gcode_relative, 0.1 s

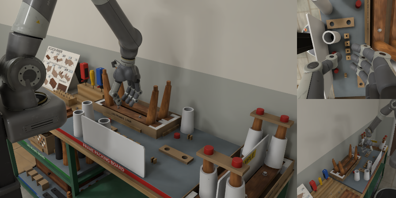R 470 22 1022, -3 17 -98, 100 -3 -3, 22, tips 0 -24 176, 30 21 178, 0 21 178, -30 21 178. Base. Camera -206 -923 1515, 60 70 -39, 75 -66 0

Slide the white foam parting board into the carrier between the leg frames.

G91 G1 X-20.5 Y-11.1 Z-2.4 A0.1 B0.5 C1.5 S21.9
